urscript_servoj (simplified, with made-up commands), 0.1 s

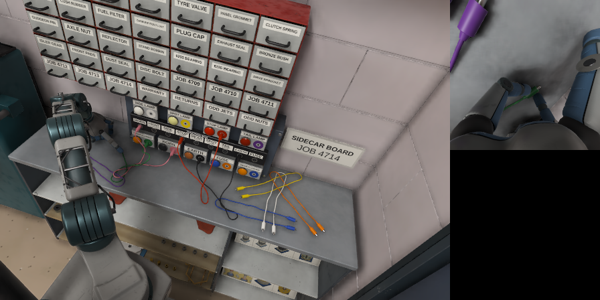R joints -56 10 61 55 26 49 42, 629 461 708, 34 -7 -94, 88 -32 35, 17, tips 0 3 149, 124 0 137, 0 39 158, -124 0 137. Torso joints 438. Base. Camera -147 -232 1644, 70 12 -70, 30 -94 14
servoj([-0.9699, 0.1814, 1.0733, 0.9550, 0.4567, 0.8540, 0.7395])
rq_move(228)
set_thumb([0.000, 0.003, 0.149])
set_index([0.124, 0.000, 0.137])
set_middle([0.000, 0.039, 0.158])
set_ring([-0.124, 0.000, 0.137])
set_torso([0.438])
set_base([0.000, 0.000, 0.0000])

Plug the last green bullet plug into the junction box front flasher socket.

servoj([-0.9692, 0.1805, 1.0760, 0.9527, 0.4559, 0.8551, 0.7398])
set_thumb([0.000, 0.000, 0.152])
set_index([0.124, 0.000, 0.136])
set_middle([0.000, 0.035, 0.158])
set_ring([-0.126, 0.000, 0.136])
set_base([0.000, 0.000, 0.0001])
